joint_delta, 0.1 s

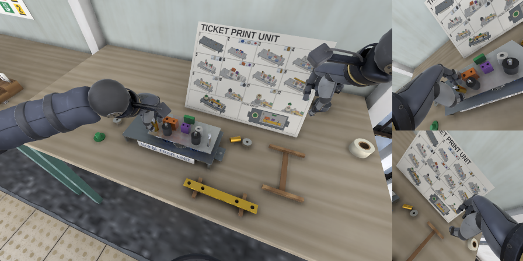R joints 121 71 -107 127 72 -76 64, 489 -290 1053, 0 0 -100, 100 -9 0, 24, tips 15 20 124, 15 74 126, 7 44 74, -10 40 66, -21 39 60. L joints 72 47 -75 122 45 -77 60, 526 120 941, 4 1 -100, -97 24 -4, 22, tips 14 -28 124, 24 -65 125, 6 -66 126, -10 -41 60, -22 -40 54. Torso joints 666. Base. Head 0 50. Camera 139 -11 1374, 64 1 -77, 0 -100 -1

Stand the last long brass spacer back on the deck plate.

R505487505496509493506494t500504500i500495499m500500500r500500500l500500500 L519501494501514498503501t500500500i500499500m500500500r500500503l500500503 B500500500
